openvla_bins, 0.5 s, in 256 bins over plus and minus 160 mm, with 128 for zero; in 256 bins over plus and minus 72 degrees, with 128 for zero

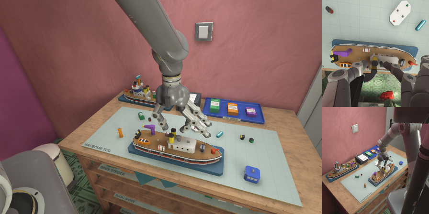R 48 72 599, 8 85 52, 95 9 -30, 43, tips 0 -34 176, 30 121 160, 0 32 178, -30 121 160. Base. Camera 505, -5 -85 -53

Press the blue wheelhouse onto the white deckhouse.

188 127 87 129 130 130 98 128 127 128 128 129 128 128 129 128 128 128 127 128 128 128
